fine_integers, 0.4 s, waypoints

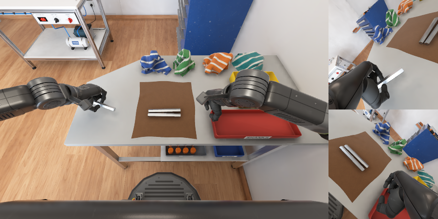R 363 -169 83, -20 -4 -98, 96 17 -21, 12, tips 17 28 107, 18 66 108, 6 44 74, -10 40 66, -21 39 59. L 428 270 44, 0 0 -100, -93 38 0, 4, tips 18 -33 106, 18 -59 108, 6 -45 63, -10 -43 56, -22 -41 51. Base. Head 0 55. Camera 88 0 554, 53 0 -85, 0 -100 0
36345,-16942,8280,-19253,-23000,2439,1199,1737,2793,10684,1757,6615,10795,603,4370,7375,-988,4016,6592,-2143,3906,5948,42815,26960,4362,17524,-26072,72,408,1821,-3294,10631,1814,-5940,10784,624,-4465,6300,-997,-4280,5584,-2174,-4148,5132,0,0,0,9,9596

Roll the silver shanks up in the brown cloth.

36318,-16933,8284,-19249,-22989,2467,1201,1722,2859,10697,1696,6592,10776,602,4368,7346,-990,4017,6595,-2098,3919,5976,42761,26638,4439,17634,-25990,68,0,1860,-3698,10421,1866,-5525,10621,625,-4467,6291,-1007,-4302,5543,-2107,-4062,5207,-5,0,0,16,9585
